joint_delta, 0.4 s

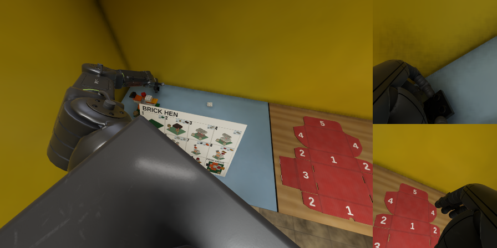R joints -3 115 17 120 -85 58 -140, 462 -332 1290, 0 0 -100, 100 0 0, 81, tips 13 -10 103, 18 89 104, 3 90 105, -11 90 102, -24 88 86. L joints 36 66 -74 57 45 -24 69, 460 614 847, 0 0 -100, -73 -68 0, 17, tips 14 -19 91, 14 -58 92, 5 -37 54, -8 -34 49, -18 -34 44. Torso joints 867. Base. Head 40 61. Camera 103 43 1519, 36 31 -88, 65 -76 0

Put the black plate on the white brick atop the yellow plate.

R500500500500501500500500 L528533473545506483511485t500498499i501505498m500500500r500499499l500501500 B500500500 E500500
